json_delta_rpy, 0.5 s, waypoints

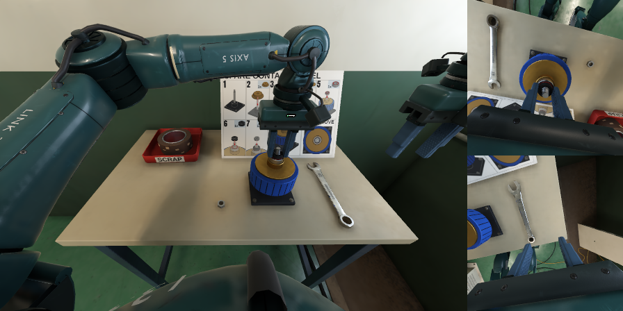R 408 -304 190, 0 0 -100, 14 -99 0, 53. L 427 -53 144, -1 0 -100, -14 99 0, 27. Base. Head 8 40. Camera 113 12 384, 76 11 -64, 14 -99 0

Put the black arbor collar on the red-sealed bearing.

{"right": {"position": {"x": -0.3, "y": 0.0, "z": 0.2}, "rotation": {"roll": 0.0, "pitch": -0.3, "yaw": 0.1}}, "left": {"position": {"x": 0.0, "y": -0.2, "z": -0.5}, "rotation": {"roll": -0.2, "pitch": 0.1, "yaw": 0.2}, "grip": 0.35}, "base": {"forward": -0.1, "left": 0.2, "turn_left": 0.0}}
